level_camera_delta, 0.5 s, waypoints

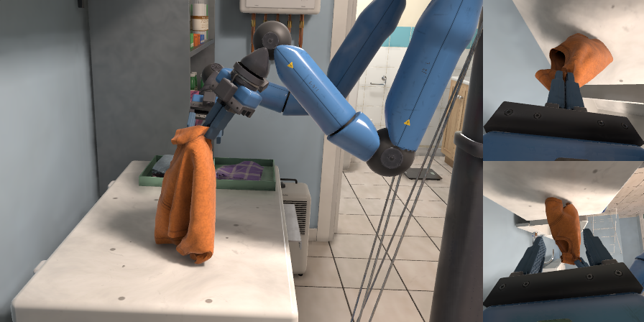R -89 301 1229, -7 58 -81, 100 9 -3, 66. L -61 234 995, -55 84 5, 64 45 -62, 6. Base. Camera 502, 1 29 96, 100 -2 0

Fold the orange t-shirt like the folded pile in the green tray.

R501494490478499497500 L485447482515479519498 B500500500
